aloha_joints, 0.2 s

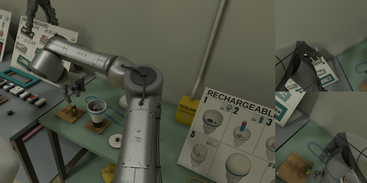R joints 108 12 -74 75 -111 92 -90, 564 207 113, 0 -1 -100, 99 -11 0, 20, tips 15 26 134, 16 76 136, 6 47 80, -11 44 71. L joints 95 79 -46 106 90 -99 50, 599 331 376, 0 0 -100, -100 0 0, 104, tips 9 10 133, 25 -112 135, 6 -113 135, -11 -113 131. Torso joints 527. Base. Camera 34 -251 651, 76 26 -59, 37 -92 8
[1.666, 1.379, -0.811, 1.857, 1.571, -1.722, 0.874, 1.00, 0.009, 0.010, 0.133, 0.025, -0.112, 0.135, 0.006, -0.113, 0.135, -0.011, -0.113, 0.131, 1.894, 0.204, -1.288, 1.303, -1.935, 1.610, -1.566, 0.19, 0.015, 0.026, 0.134, 0.016, 0.076, 0.136, 0.006, 0.047, 0.080, -0.011, 0.044, 0.071, 0.527, 0.000, 0.000, 0.000]

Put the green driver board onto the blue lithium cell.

[1.666, 1.379, -0.810, 1.857, 1.571, -1.722, 0.875, 1.00, 0.009, 0.010, 0.133, 0.025, -0.112, 0.135, 0.006, -0.113, 0.135, -0.011, -0.113, 0.131, 1.867, 0.182, -1.306, 1.302, -1.960, 1.579, -1.535, 0.19, 0.015, 0.025, 0.134, 0.016, 0.076, 0.135, 0.006, 0.047, 0.080, -0.011, 0.044, 0.071, 0.527, 0.000, 0.000, 0.000]
